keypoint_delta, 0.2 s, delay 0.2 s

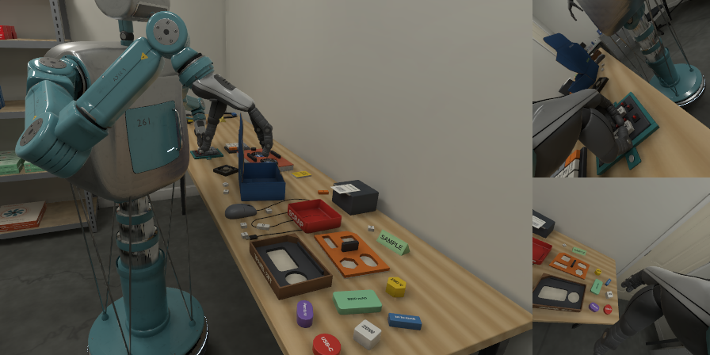R -52 196 636, 3 100 0, 99 -3 -13, 96, tips 15 -12 123, 21 106 124, 4 106 125. L -315 530 1683, 2 100 -3, -39 4 92, 0, tips 18 -37 106, 19 -55 108, 7 -44 74. Base. Camera 1358, 1 38 93, 100 -3 0

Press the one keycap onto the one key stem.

L500507500t500495500i500503500m500500500 B500500500
